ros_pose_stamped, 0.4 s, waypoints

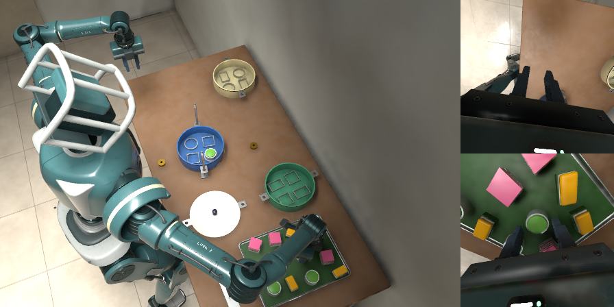R 428 -496 50, 0 0 -100, 83 56 0, 54. L 364 399 227, 0 0 -100, 94 -34 0, 28. Base. Camera -53 -742 1435, 32 42 -85, 78 -62 -1
right_pose: {position: {x: 0.4283, y: -0.4957, z: 0.0500}, orientation: {x: -0.468, y: -0.884, z: -0.002, w: 0.001}}
right_gripper: {position: 0.0541}
left_pose: {position: {x: 0.3639, y: 0.3986, z: 0.2270}, orientation: {x: -0.820, y: -0.573, z: 0.002, w: 0.000}}
left_gripper: {position: 0.0281}
base: {forward: 0.0000, left: 0.0000, turn_left: 0.000}

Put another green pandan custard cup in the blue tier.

right_pose: {position: {x: 0.4285, y: -0.4952, z: 0.0284}, orientation: {x: -0.467, y: -0.884, z: -0.002, w: 0.000}}
